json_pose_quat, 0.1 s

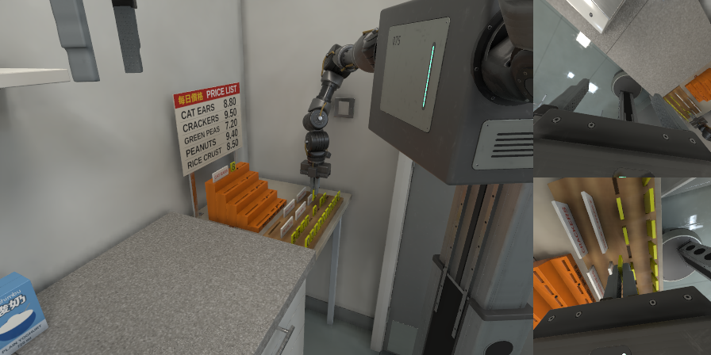R 190 -544 901, 1 0 -100, -87 49 -1, 5. L 563 220 1423, 0 0 -100, 0 -100 0, 110. Base. Camera 405 584 1435, -2 -92 -38, -100 3 -2
{"right": {"position": [0.190, -0.544, 0.901], "rotation": [0.003, -0.507, 0.862, -0.004], "gripper": 0.005}, "left": {"position": [0.563, 0.220, 1.423], "rotation": [0.000, -1.000, 0.000, 0.000], "gripper": 0.110}, "base": [0.000, 0.000, 0.000]}

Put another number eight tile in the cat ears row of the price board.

{"right": {"position": [0.231, -0.560, 0.935], "rotation": [0.002, -0.507, 0.862, -0.003], "gripper": 0.000}, "left": {"position": [0.563, 0.220, 1.422]}}
